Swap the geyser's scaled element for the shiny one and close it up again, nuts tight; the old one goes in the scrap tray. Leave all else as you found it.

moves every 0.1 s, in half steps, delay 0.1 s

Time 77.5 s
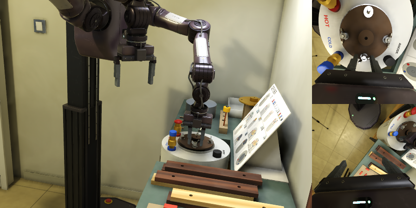C518 R486570512500600499588501547110e418488486 L548639551500600500598500479032e549533616

hold
hold
hold
L498500502500456500500
L498500502500414500500
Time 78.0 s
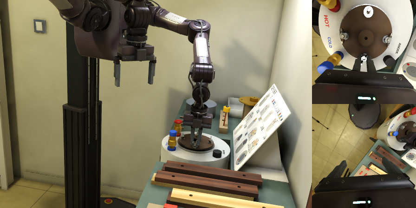C518 R486570512500600499588501547110e418488486 L548639551500600500599500483015e549533616

L498500502500400500500
L498500502500398500500e495524507
L498500502500398500500
L499498504500406500500
L499494504500442500500
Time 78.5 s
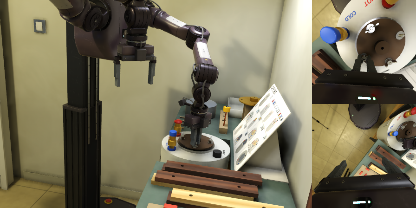C518 R486570512500600499588501547110e418488486 L548639551500600500571500571015e548540619

L501490504500480500500
L498490502
L498494502
hold
hold
L498488502
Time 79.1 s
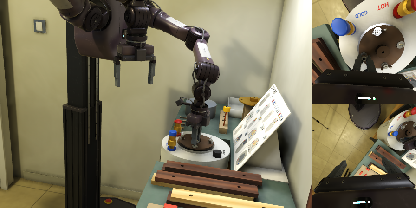C518 R486570512500600499588501547110e418488486 L548637551500600500558500582015e548542620

L499478504498502500500
L502468516500512500500
L507464531500522500500
L513474559500528500500
L518490584500532500500e532482570
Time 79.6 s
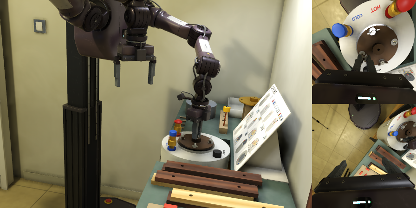C518 R486570512500600499588501547110e418488486 L549631554500600500565500576015e551538624

L522498594500534500500e530480579
L520500594500536500500
L519500592500534500500
L519498592500534500500
L520500594500534500500
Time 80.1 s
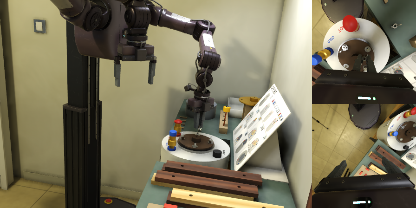C518 R486570513500600499588501547110e418488486 L554630578500600500586500551015e559534647

L522504594500534500500e503478576
L521508592500534500500e497482575
L521512590500534500500e491490574
L519518590502534500500e488490568
L521522590502534500500e485488565
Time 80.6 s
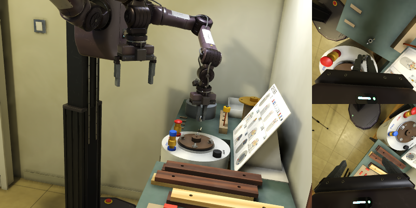C518 R486569513500600499588501547110e418488486 L560632603500600500598500521015e558529670

L521522588500536500500
L519524588500536500500
L518528584500534500500
L517534576500530500500
L511546549500520500500
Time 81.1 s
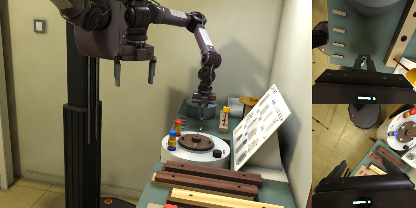C518 R486569513500600499588501547110e418488486 L566639628500600500599500487015e552527688

L505552520
L499538504
L498520500
L498510500
L498506500
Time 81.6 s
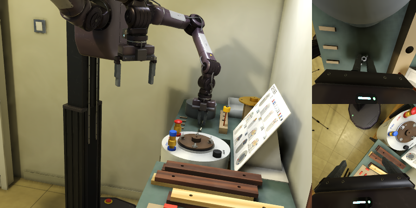C518 R486570513500600499588501547110e419488486 L567650634500600500598500479015e551531688

hold
hold
hold
L498500500500500500523
hold
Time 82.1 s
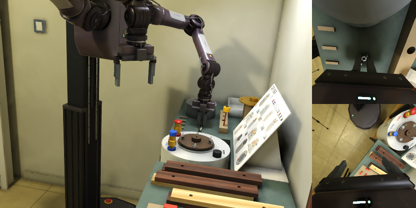C518 R486569513500600499588501547110e419488486 L567650634500600500598500479015e551532688

hold
hold
hold
hold
hold
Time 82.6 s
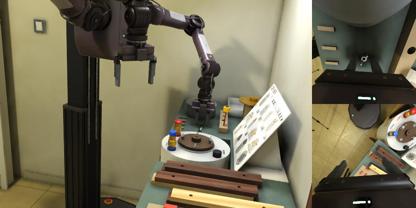C518 R486569513500600499588501547110e419488486 L567651634500600500598500479038e551532688

L498488500
L498478500e502486502
L500472502
L498468500
L497454492500496500500
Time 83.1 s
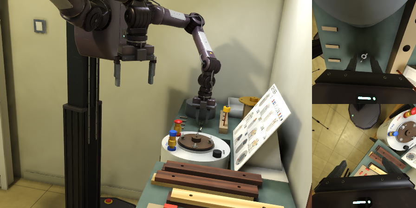C518 R486569513500600499588501547110e418488486 L567646634500600500598500479038e551529689

L495444479500492500500
L490454447500488500500
L486468417500486500500
L484476403500488500500e533504418
L484478401500488500500e530502413
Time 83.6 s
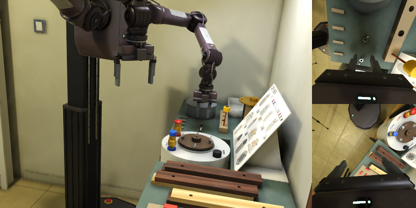C518 R486569513500600499588501547110e419488486 L566635620500600500599500488038e554527685

L486480403500488500500
L490482404500488500500
L494486404500486500500
L498492403500486500500
L502496403500488500500
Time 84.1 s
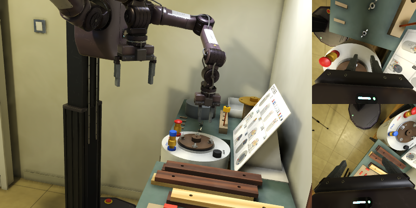C518 R486569513500600499588501547110e418488486 L564630592500600500600500501038e560529661

L506498402500488500500e492508402
L508498402500488498500e485504397
L509500408498488498500
L505516435498492500500
L501532465500496500500
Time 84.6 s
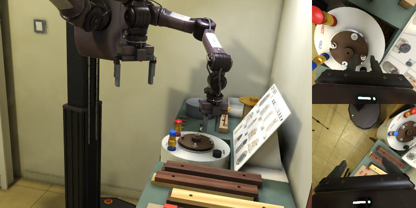C518 R486570512500600499588501547110e418488486 L566631566500600500599500512038e557531635

L500534488500498498500
L500528500
L501522504
L499516504
L498508502
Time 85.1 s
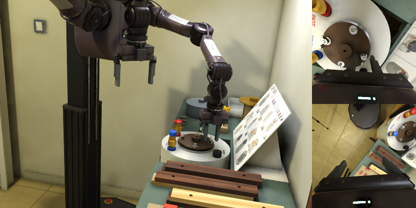C518 R486569513500600499588501547110e418488486 L566639563500600501599500513038e554536628

hold
hold
L499498504498500500462
hold
L501498504500500500500
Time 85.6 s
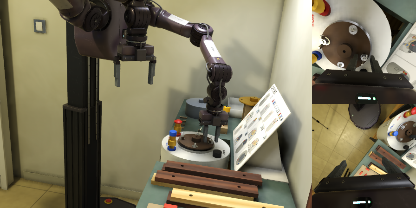C518 R486570512500600499588501547110e418488486 L566640563500600500599500513038e553537628

hold
hold
hold
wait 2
L498498502500454500500
L498498502500408500500
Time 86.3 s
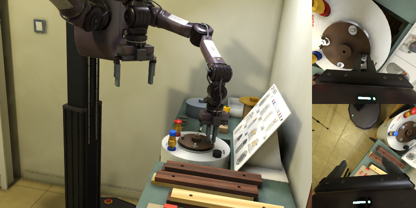C518 R486570512500600499588501547110e418488486 L566640563500600500599500513015e553537628

L498498502500394500500e493522505
L500498502498400500523
L500498502500438500500
L500498502500478500500
hold
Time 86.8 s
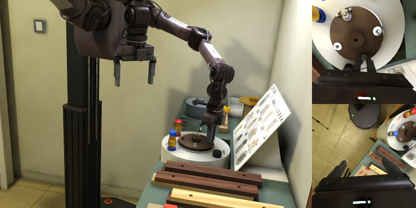C518 R486570512500600499588501547110e418488486 L566640563500600501559500581020e552542629

hold
hold
L497498505500508500500
L497498505500544500500
L498498502500582500500
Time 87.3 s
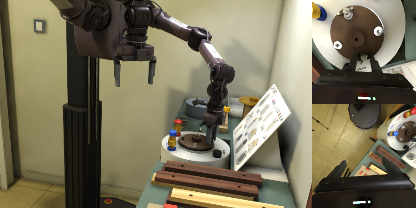C518 R486570512500600499588501547110e418488486 L566640562500600500560500580038e552543629

L500498502498598500500e504474485
L498498502498600500500
L498498502500602498500
L500498500500594500500
L506498483500558500500
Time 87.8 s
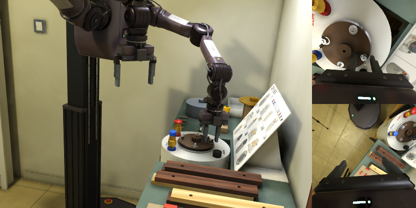C518 R486570512500600499588501547110e418488486 L566640562500600500600500504038e553536627

L513498466
L521498467500502500500
L530498482
L533498503
L531498522
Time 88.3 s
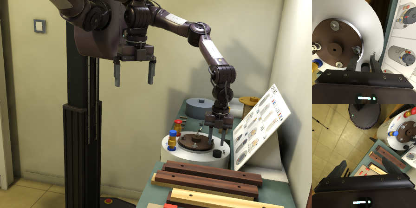C518 R486570512500600499588501547110e418488486 L571640555500600500598500479038e549536618

L526498539
L517498548e521488535
L501498550
L482498543
L467498523
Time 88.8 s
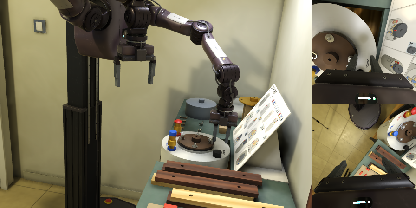C518 R486570512500600499588501547110e419488486 L576640564500600500598500479038e553534625

L460498506
L460498488
L467498470
L484498460
L497498454
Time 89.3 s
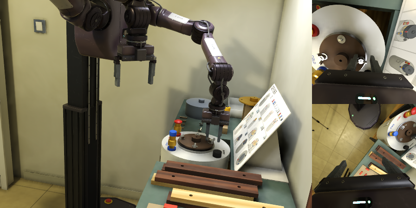C518 R486569513500600499588501547110e418488486 L568640564500600500598500479038e554534627

L517498463
L529498480
L535498501
L535498521
L528498538
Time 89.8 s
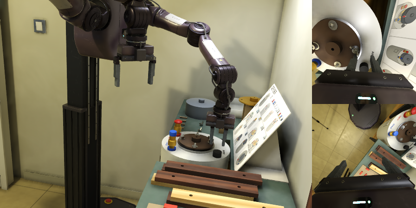C518 R486570512500600499588501547110e418488486 L572639556500600500598501479038e549535617

L515498548
L499498551
L480498541
L467496523
L463498507
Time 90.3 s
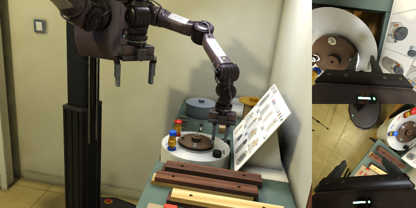C518 R486570513500600499588501547110e418488486 L575639566500600500598500479038e554534628

L462498487e493498483
L467498468
L484498458
L498498456
L517496465
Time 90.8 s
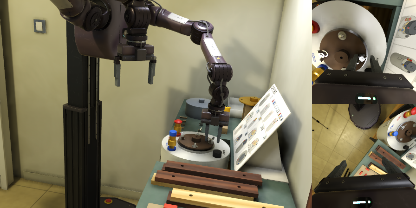C518 R486569513500600499588501547110e418488486 L568639561500600500598500479038e553534624

L530498482
L535498501
L535498519
L528498536
L515498548
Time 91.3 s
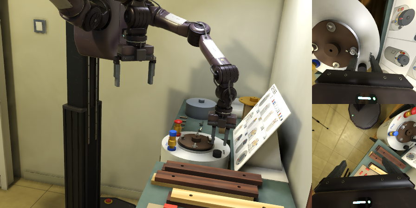C518 R486570512500600499588501547110e419487486 L574639557499600500598501479038e549535618

L499498551
L482498543
L467498525
L461498508
L462498487
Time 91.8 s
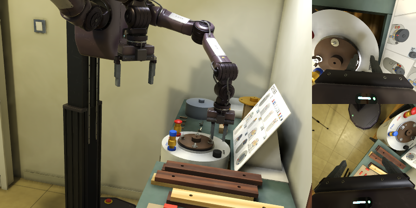C518 R486570513500600499588501547110e418488486 L573639567500600500598500479037e555534630

L469498468
L484498458
L497498454
L515498463
L528498482
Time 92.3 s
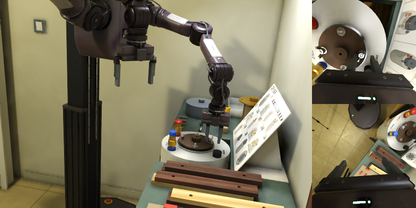C518 R486570512500600499588501547110e418488486 L568639558500600500598500479038e551535622

L535498503
L537498521
L530498538e513490522
L515498548
L499498549
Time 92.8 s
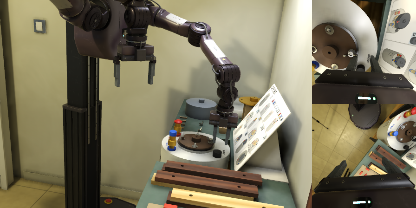C518 R486570512500600499588501547110e419488486 L576639559500600500598500479038e551535620

L482498543
L467496525
L460498506
L462498485
L468498472
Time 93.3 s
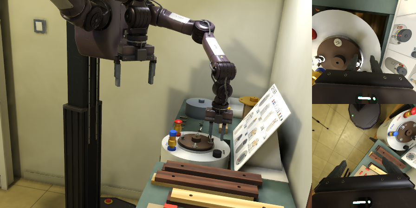C518 R486570513500600499588501547110e418488486 L571639567500600500598500479037e555533630

L477498479
L483498492
hold
hold
hold
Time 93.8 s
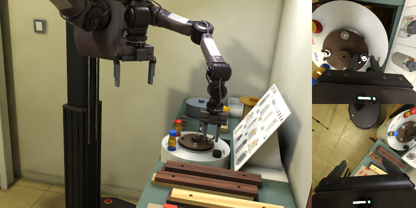C518 R486570512500600499588501547110e418488486 L566639562500600500598500479038e554534627

L500500502500500500462
hold
L498498502
hold
hold
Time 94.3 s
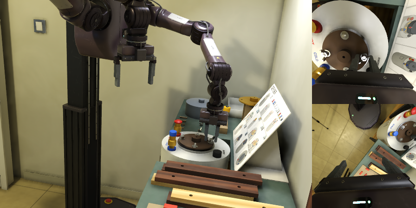C518 R486570512500600499588501547110e418488486 L566639562500600500598500479020e554534627

L499498504
hold
hold
L499498504500458500500
L499498504500414500500
L499498504498398500500e497522505
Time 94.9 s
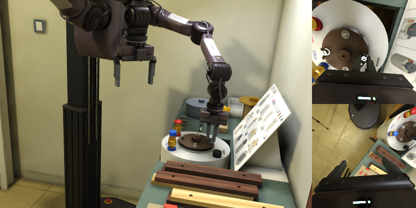C518 R486570512500600499588501547110e418488486 L566639562500600500600500492015e554535627

L499498504500398500500
L499498504500400500500
L499498504500406500500
L499494504500442500500
L499490504500480500500
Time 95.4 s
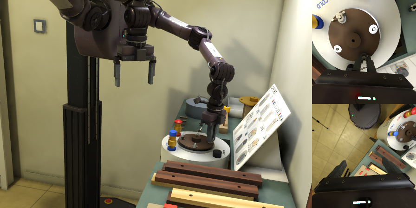C518 R486570512500600499588501547110e418488486 L566639562500600500564500576015e552542630

L498490502
hold
hold
hold
L498490502
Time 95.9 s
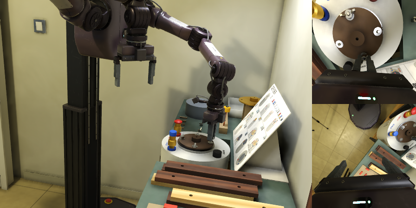C518 R486570512500600499588501547110e418488486 L566637562500600500557500582015e553542630

L499478504500502500500
L499466508498512500500
L496462517498522500500
L496476539500530500500e517478534
L497490561500534500500
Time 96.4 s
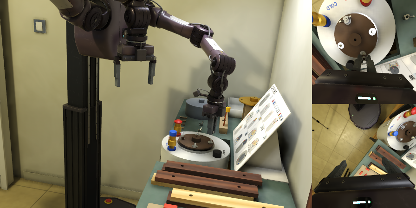C518 R486570512500600499588501547110e418488486 L566630565500600500567500574015e555539634

L494498572500534500500
L494500572500534500500
L494500572500534500500
L496498571500534500500
L496500569500534500500
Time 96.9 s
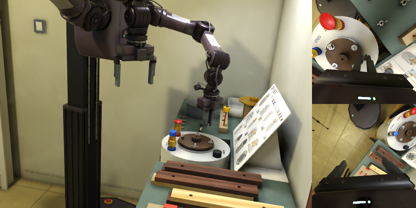C518 R486570513500600499588501547110e418488486 L565630584500600500587500548015e559536651

L496504569502534502500
L498510569502534502500
L500514569500534500500e496488553
L500518569500534500500e493488551
L500518567500534500500e491492548
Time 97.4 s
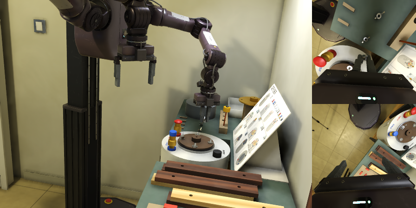C518 R486570512500600499588501547110e418488486 L564633603500600500599500517015e558533668

L501522564500534500500
L503524564500534500500
L501528561500534500500
L502534554500532500500
L501546536500520498500
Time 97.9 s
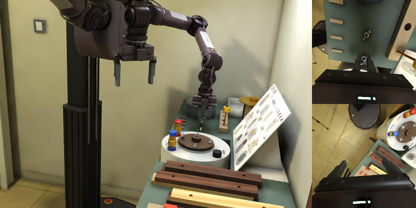C518 R486569513500600499588501547110e418488486 L565640620500600500599501484015e554532681

L500554516
L498540502
L498520500
L498508500
L498504500
